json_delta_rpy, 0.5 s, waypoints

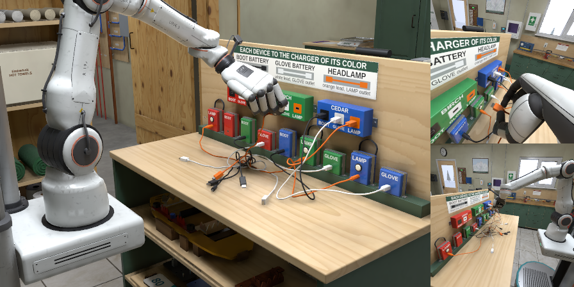R 663 -24 201, 43 -1 -90, 12 -99 7, 3, tips 26 49 155, 26 82 157, 9 65 88, -14 62 79, -31 59 72. Base. Camera -312 -1111 570, 55 78 -30, 81 -58 -2

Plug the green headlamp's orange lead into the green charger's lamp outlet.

{"arm": {"position": {"x": 30.2, "y": 0.7, "z": -7.8}, "rotation": {"roll": 3.9, "pitch": 0.6, "yaw": -12.3}, "grip": 0.00, "thumb": {"thumb_x": 2.5, "thumb_y": 23.5, "thumb_z": -12.6}, "index": {"index_x": 4.7, "index_y": -22.4, "index_z": -15.0}, "middle": {"middle_x": 0.0, "middle_y": -0.6, "middle_z": -0.5}, "ring": {"ring_x": -1.0, "ring_y": 0.6, "ring_z": -0.8}, "little": {"little_x": 0.6, "little_y": -0.1, "little_z": 0.4}}}
